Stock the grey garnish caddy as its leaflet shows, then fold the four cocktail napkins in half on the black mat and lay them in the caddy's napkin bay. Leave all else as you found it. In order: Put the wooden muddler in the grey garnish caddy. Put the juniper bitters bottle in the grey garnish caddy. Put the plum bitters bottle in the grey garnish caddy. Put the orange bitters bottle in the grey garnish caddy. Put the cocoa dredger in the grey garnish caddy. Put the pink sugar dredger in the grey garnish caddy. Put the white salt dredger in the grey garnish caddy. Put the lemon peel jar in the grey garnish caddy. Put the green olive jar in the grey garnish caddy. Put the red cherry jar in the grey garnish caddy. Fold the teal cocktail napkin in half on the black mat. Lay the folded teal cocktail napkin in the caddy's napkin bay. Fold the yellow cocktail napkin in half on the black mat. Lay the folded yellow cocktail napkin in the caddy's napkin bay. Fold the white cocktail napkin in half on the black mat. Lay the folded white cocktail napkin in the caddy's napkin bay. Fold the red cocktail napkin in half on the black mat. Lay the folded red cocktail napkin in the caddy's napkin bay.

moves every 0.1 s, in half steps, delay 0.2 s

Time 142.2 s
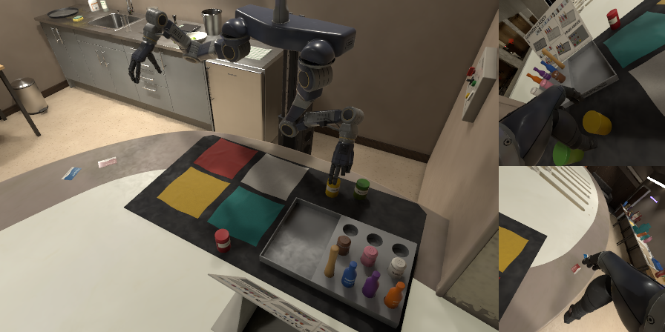C543 R384653562500600500432500426096t515488623i521606624m504606625r487607622l472604602e422656632 L580721474500600500536500593080t515501625i524406626m507406626r490460566l479461559e542706540

hold
hold
L504516501
L504532503
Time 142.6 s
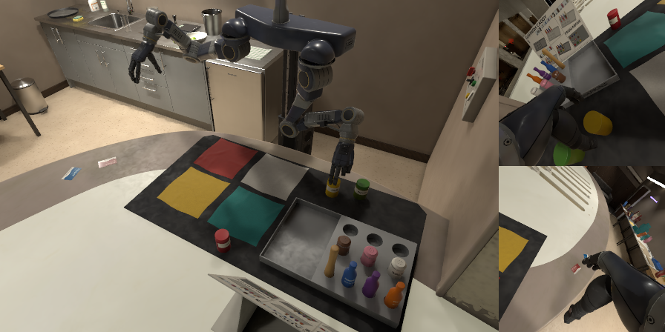C543 R384653562500600500432500426096t515488623i521606624m504606625r487607622l472604602e422656632 L580721474500600500536500593080t515501625i524406626m507406626r490460566l479461559e542706540

L504544503502498502500e483490517
L504548503
L504540501
L504530501
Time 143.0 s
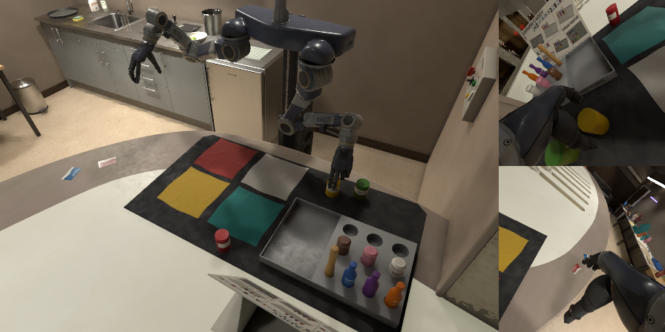C543 R384653562500600500432500426096t515488623i521606624m504606625r487607622l472604602e422656632 L580729474499600501535500594080t515501625i524406626m507406626r490460566l479461559e540704543

L504516501
hold
hold
Lt500496500i500502500m499503500
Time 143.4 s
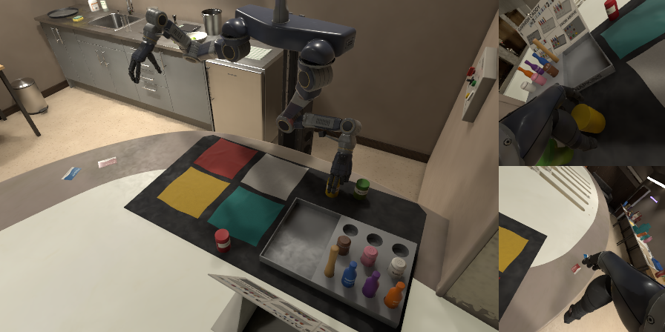C543 R384653562500600500432500426096t515488623i521606624m504606625r487607622l472604602e422656632 L580734474500600501535500594080t515501625i524406626m507406626r490460566l479461559e538703545

Li500503500m499504500
Lt500496500m500504500
Lt500496500i500503500m500505500
Lt500496500i500503500m500505500
Lt500496500m500505500
Lt500496500i500503500m500505500
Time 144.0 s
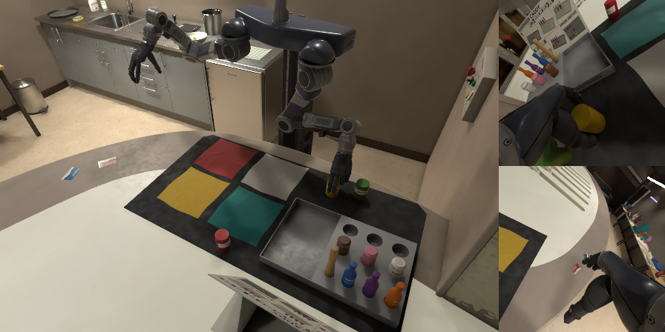C543 R384653562500600500432500426096t515488623i521606624m504606625r487607622l472604602e422656632 L580734474500600501535500594071t515496625i524409626m506411626r490460566l479461559e538703545

Lt500496500m500505500
Lt500496500i500503500m500506500
Lt500496500i500503500m500506500
Lt500496500i500503500m500506500
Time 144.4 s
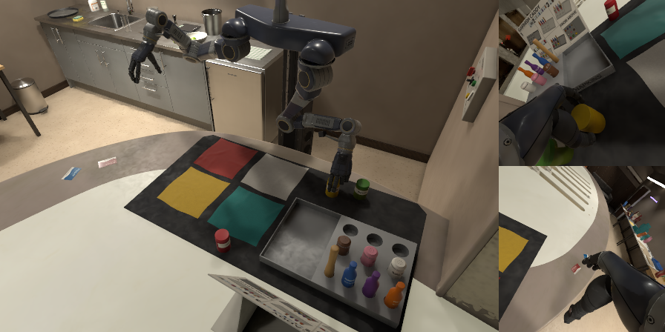C543 R384653562500600500432500426096t515488623i521606624m504606625r487607622l472604602e422656632 L580734475500600501535500594061t515491625i524413626m506418626r490460566l479461559e538703545

Lt500496500i500503500m500503500
Lt500496500i500504500m500501499
Lt500501500m500500499
Li500504500
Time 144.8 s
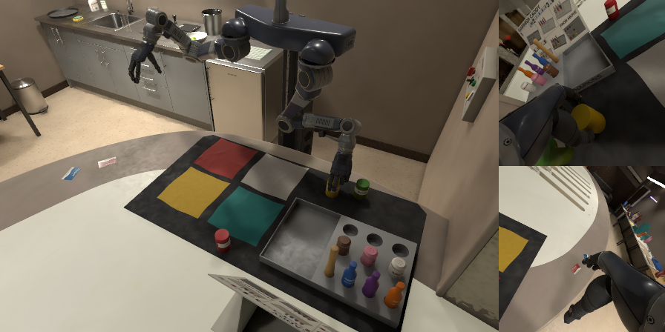C543 R384653562500600500432500426096t515488623i521606624m504606625r487607622l472604602e422656632 L580734474500600500535500594052t515486625i524417626m506423626r490460566l479461559e538703545

Li500505500
Li500506500
Li500506500
Lt500497500i500502500m500502500
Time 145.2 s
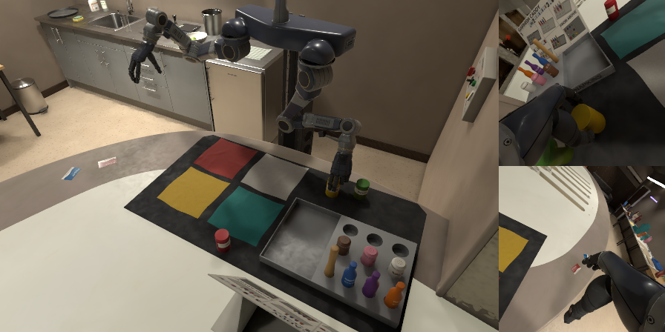C543 R384653562500600500432500426096t515488623i521606624m504606625r487607622l472604602e422656632 L580734474500600501535500594051t515487625i524421626m506422625r490460566l479461559e538703545

Lt500488499i499505499m500505499r500500498l500499498
Lt501481497i499509498m500508498r500500497l501500497
Lt501480496i499511497m500510497l501499497
Lt501479496i499513497m500511497r500500497l501499497
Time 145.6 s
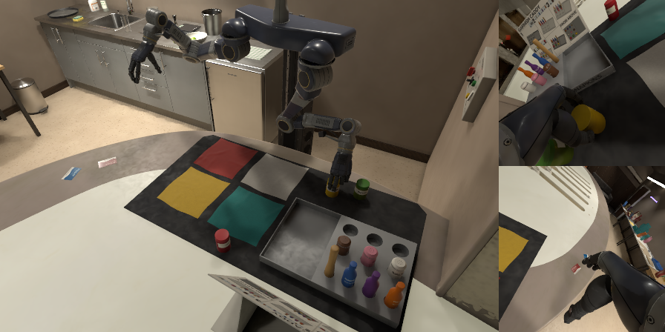C543 R384653562500600500432500426096t515488623i521606624m504606625r487607622l472604602e422656632 L580734474500600501535500594047t515486625i524424626m506423625r490460565l479461559e538703545

Lr500500497
Li499512498r500500497l500500498
Lr500500497l500500498
hold
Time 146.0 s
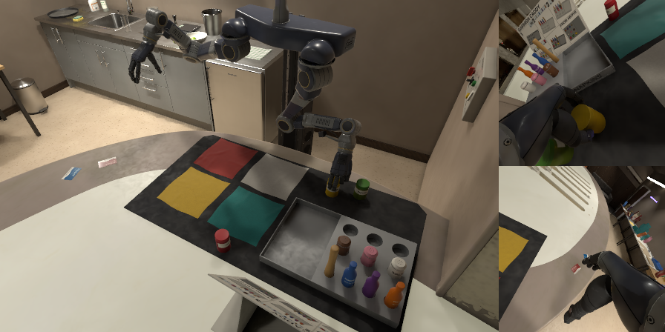C543 R384653562500600500432500426096t515488623i521606624m504606625r487607622l472604602e422656632 L580734475500600501535500594045t515485624i524425625m506424625r491460561l479460555e538703545

L504498501r500499498l500499498
L504484501
L504466499
L502446498t502479496r499499499l500499499
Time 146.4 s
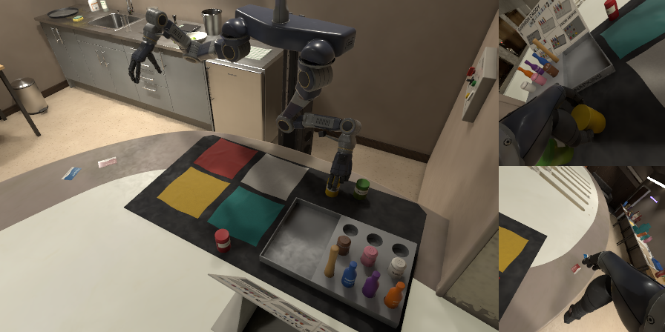C543 R384653562500600500432500426096t515488623i521606624m504606625r487607622l472604602e422656632 L580733475500600501535500594045t515485624i524425625m506424625r491459558l479459552e538703545

L503432494
L506434479
L510446459t503479496r500499499
L512466437500498500500
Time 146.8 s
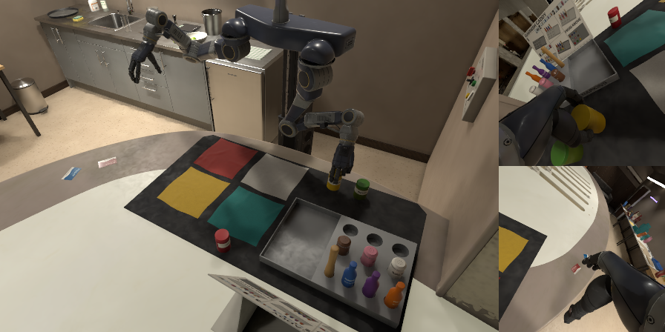C543 R384653562500600500432500426096t515488623i521606624m504606625r487607622l472604602e422656632 L580721473500600500535500594045t515485624i524425625m506424625r490459557l478458551e541705540

L513484419
L515494409500498500500
L515496407500496500500
L515498407
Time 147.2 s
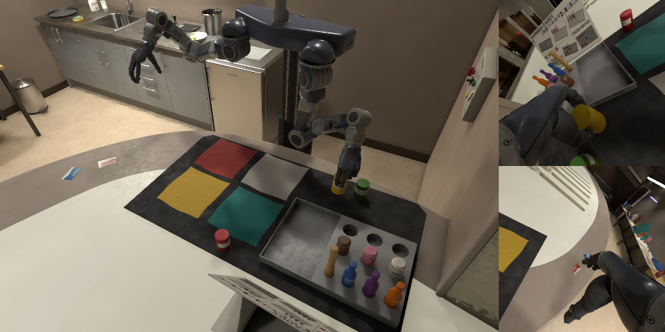C543 R384653562500600500432500426096t515488623i521606624m504606625r487607622l472604602e422656632 L582715459500600501534499594045t516485624i524425625m506425625r490458556l478458551e552710525

L515498407498498500500
L515496411
L514498415498498500500
L512502427498496500500
